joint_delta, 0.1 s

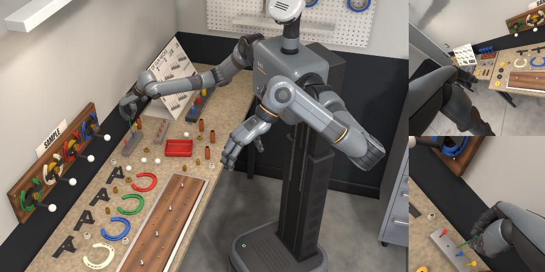R joints 5 39 0 96 17 -70 37, 566 -489 1042, 0 -1 -100, 86 -51 0, 2, tips 17 38 123, 24 57 124, 6 56 124, -13 42 57. L joints 14 85 27 123 86 -96 34, 473 381 1430, 0 0 -100, -100 0 0, 96, tips 17 13 122, 29 -106 123, 6 -107 125, -18 -107 121. Torso joints 856. Base. Camera 1005 1250 2318, -33 -71 -63, -89 45 -3

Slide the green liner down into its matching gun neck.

R466512536560498444528498t501511496i500494498m500494497r500500500 L500500500500500500500500 B500500500
